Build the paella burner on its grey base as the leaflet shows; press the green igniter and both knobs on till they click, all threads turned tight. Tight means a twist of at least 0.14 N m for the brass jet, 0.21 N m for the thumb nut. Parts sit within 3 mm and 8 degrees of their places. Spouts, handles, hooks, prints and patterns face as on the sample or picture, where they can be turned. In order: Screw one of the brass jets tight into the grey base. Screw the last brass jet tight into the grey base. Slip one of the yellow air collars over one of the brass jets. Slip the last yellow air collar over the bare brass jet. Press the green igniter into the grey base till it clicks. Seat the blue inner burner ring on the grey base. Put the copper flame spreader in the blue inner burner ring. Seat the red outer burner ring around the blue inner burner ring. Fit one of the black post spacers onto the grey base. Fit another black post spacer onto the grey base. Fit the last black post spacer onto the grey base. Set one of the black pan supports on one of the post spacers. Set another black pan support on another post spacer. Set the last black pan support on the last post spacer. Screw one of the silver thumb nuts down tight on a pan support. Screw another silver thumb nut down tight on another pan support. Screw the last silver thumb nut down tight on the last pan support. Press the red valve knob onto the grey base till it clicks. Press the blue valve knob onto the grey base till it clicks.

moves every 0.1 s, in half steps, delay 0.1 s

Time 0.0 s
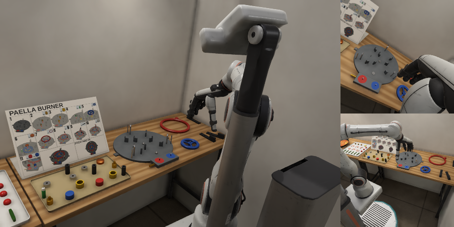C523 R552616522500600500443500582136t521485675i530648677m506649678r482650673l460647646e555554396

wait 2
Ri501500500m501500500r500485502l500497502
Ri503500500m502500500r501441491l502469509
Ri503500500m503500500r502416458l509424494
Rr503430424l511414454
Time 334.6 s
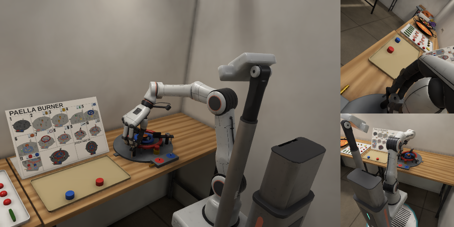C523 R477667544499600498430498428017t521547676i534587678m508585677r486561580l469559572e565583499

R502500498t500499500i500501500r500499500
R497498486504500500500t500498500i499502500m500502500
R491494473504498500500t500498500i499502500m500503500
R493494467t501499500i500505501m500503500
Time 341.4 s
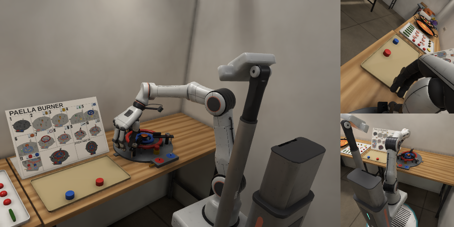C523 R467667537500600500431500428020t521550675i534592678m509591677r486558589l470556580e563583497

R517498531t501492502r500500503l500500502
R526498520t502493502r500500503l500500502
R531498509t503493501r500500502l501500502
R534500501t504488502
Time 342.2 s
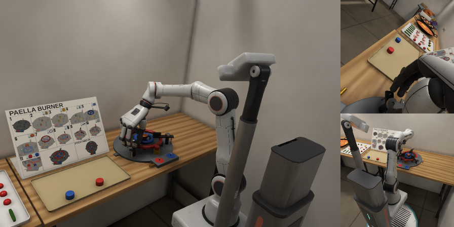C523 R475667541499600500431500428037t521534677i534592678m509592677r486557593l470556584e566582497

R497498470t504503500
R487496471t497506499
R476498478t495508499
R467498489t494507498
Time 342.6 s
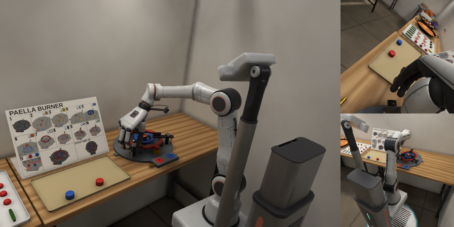C523 R473667535500600500430500428035t528536678i534592678m509592677r486557593l470556584e567582494

R461498508t492508498
R461500530t489508498
R477500550t485511498
R498498562t477512498
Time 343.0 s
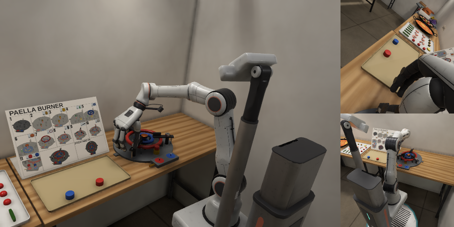C523 R468667537502600498429500430031t546540676i534592678m509592677r486557593l470556584e562584498

R521498558t471508499
R536496547504496504500t462501500
R531494535504508504500t458491502
R518494526504522504500t458481504
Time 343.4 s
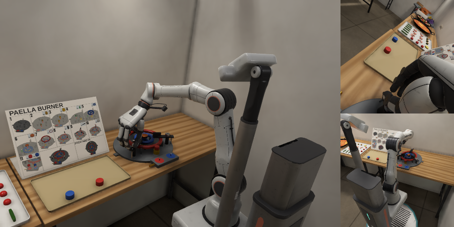C523 R473667542500600497427498432008t543563670i534592678m509592677r486557593l470556584e564583499

R510496523504530504500t459474505
R508498523504534504500t459469505
R510498525504534504500t459465504
R510502525504530504500t458463502
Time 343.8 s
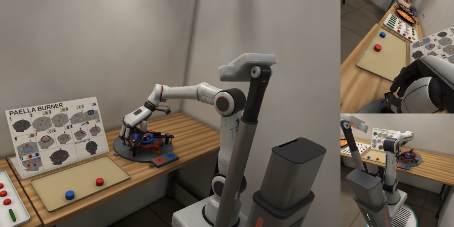C523 R476666541498600496412496452015t532555673i534592678m509592677r486557593l470556584e571580492

R503512512500520504500t477481498
R502502500t511502502
Rt524513503r500500501l500500501
Rt523515502
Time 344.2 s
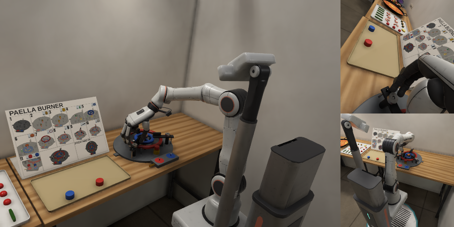C523 R477667545496600498407495463042t503529676i534592678m509592677r486557593l470556584e575579489

Rt513510500
hold
Rt502505500i500496500m500496500
R502502498
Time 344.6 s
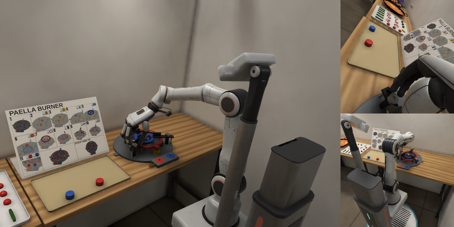C523 R477667545496600498407495463029t521541677i534592678m509592677r486557594l470556585e575579488

R502502498500502500500t500504500i500496500m500496500
Rt500505500i500495500m500496500
Rt500500499m500496500
Rt501507498i499497499m500498499
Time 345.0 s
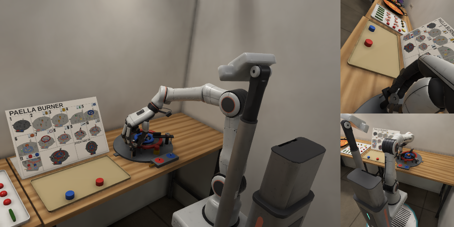C523 R477668544496600498407495464021t521545677i534587678m509587678r486557594l470556585e576579488

Rt502524492i498490496m499491495r500500497l500500497
Rt504539485i497483493m499484492r500500496l501500496
Rt505542482i496480492m499482491r500500496l501501496
R502498500500502500500t505541482i496479492r500500496l501501496
R500498500502508500500m500484493r500500496
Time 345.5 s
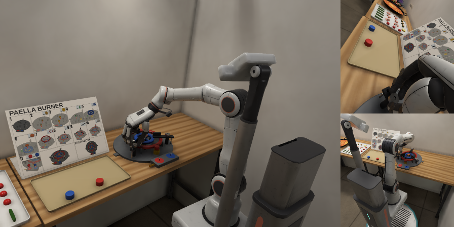C523 R477668544496600498407495464015t522549676i534586678m508584676r486557590l470556580e576579488

R500498500502518500500r500500496l501501497
R500498500500528500500i496479492r500501496l500501497
R502500498500538500500
R502500498502542502500r499501496l500501497
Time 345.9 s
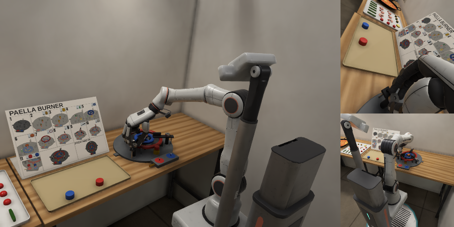C523 R477668544496600499403496476015t521549676i535585677m509584676r486557585l470558577e578579485

R500500500502538502500
R500498500502526500500r499501497l500501497
R500498500502514500500
Rr500502498
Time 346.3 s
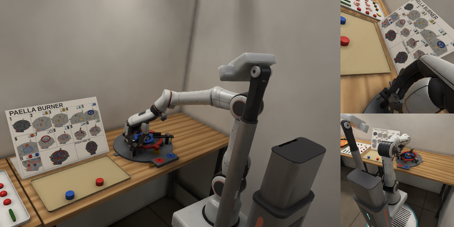C523 R477668544496600500400496502015t520549676i535585677m509584676r486558581l469559574e584578479

hold
hold
R500500500500514500500
R500500500500530500500
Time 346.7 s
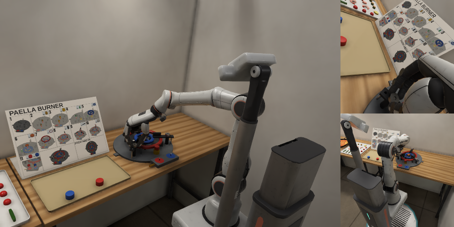C523 R477668544495600500400495504015t520549676i535585677m509584676r486560580l469559572e585578478

R500500500500540500500
R500500500502542500500t508540482r499501499
R500500500502542500500
R500500500502540500500
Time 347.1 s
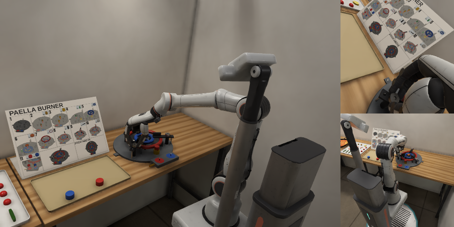C523 R477668544496600501405496530014t520549676i535585677m509584676r486560580l469559572e589578474

R500500500502538500500
R500500500502536500500
R500500502502528500500
hold
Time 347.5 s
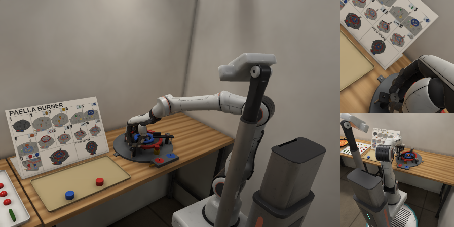C523 R477668544496600502417495556014t520549676i535585677m509584676r485561579l469559572e593579472

hold
Rt509540482i495479491
hold
R500500504500492500500t504521493i497489496m499491496
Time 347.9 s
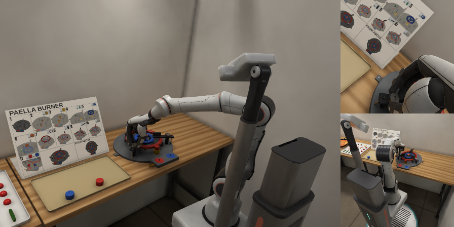C523 R477668544496600503421495561014t521549676i535585677m509584676r485561579l469559572e594579472

R500498504500478500500t499500500i500500501m500500501l500500501
R500498504500466500500t499499500i500501500m500501500l500500501
R502498504498462500500t499499500i500501500m501502500l501500500
R502500502498460500500t499500499i500502499m500503499l501500500
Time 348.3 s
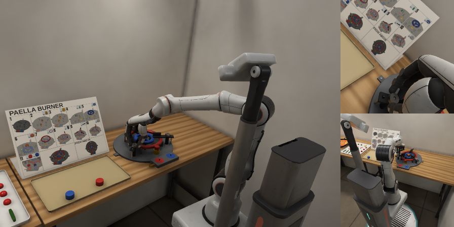C523 R477668544496600503413495548018t521546676i535586678m509585677r485561579l468559573e592579473

R500498502500456500500t499499500i500502500m500503500
R500498502500454500500t500495500i499505500m500507501r500498505l501498503
R500498502498454500500t501494500i499505500m500507501l501497505
R500498502498450500500t501496500i499503500m500504501r500498510l501497508
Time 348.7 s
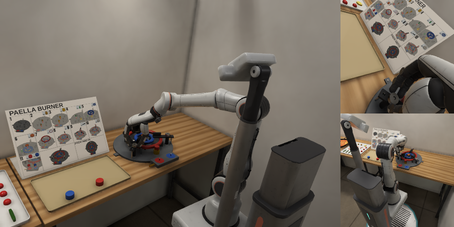C523 R477667544496600502401496514027t520543676i535591678m509591677r485559582l469558574e586578477

R502498502498450500500r500499507l501499505
R502500502496450500500t500501500r500499508l501499507
R502500502496454500500t500504500i499496500m500495500
R500502502498460500500
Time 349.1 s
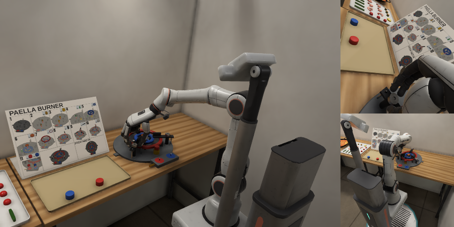C523 R477667544496600500402496481032t521540676i534593678m509593678r486558590l469556581e580578483

R502500500498476500500i500496500m500495500
R502500500t500503500i500496500m500495500
R502498500500502498500i500496500m500495500
R502500500500504498500t500503500i500501500m500495500
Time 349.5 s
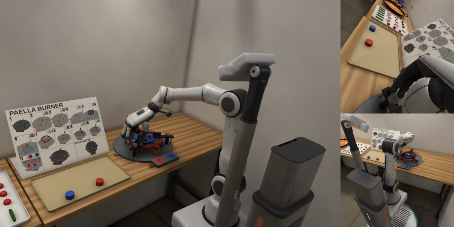C523 R477667544495600499407495463023t521544676i534588678m509587678r486557593l470555585e575579488

R504500500500512500500i499498499m500498499
R504500500500522500500t502519494i498490497m499491496r500500497l501501497
R504498498500532500500t504534487i497481494m499485492r500500496l501501496
R502498500500540500500t505540483i497478492m499481490r500500496
